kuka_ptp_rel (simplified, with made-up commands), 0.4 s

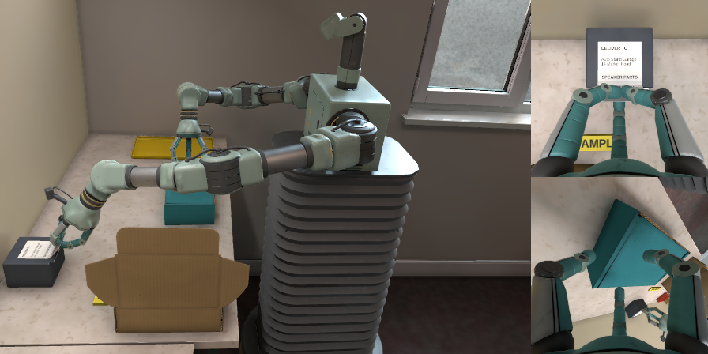R joints 58 51 -55 101 -118 101 99, 481 -215 884, -2 47 -88, -3 88 47, 76, tips 0 -46 147, 40 23 147, -40 23 146. L joints 85 22 -100 43 -114 53 -47, 794 258 879, 57 -1 -82, 39 -87 29, 0, tips 0 9 143, 6 0 141, -6 -4 142. Torso joints 340. Base. Camera 440 1312 1627, -13 -88 -46, -99 11 8

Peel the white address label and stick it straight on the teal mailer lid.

R: PTP_REL {A1 -0.07, A2 0.11, A3 0.07, A4 0.26, A5 -0.01, A6 -0.03, A7 0.15}
R: GRIP(76.7)
L: PTP_REL {A1 4.36, A2 1.10, A3 -0.55, A4 2.65, A5 0.25, A6 4.20, A7 -0.82}
L: SET_thumb({thumb_x 0.0, thumb_y 3.8, thumb_z 2.6})
L: SET_index({index_x 4.7, index_y -3.3, index_z 3.8})
L: SET_middle({middle_x -5.2, middle_y -3.2, middle_z 4.6})
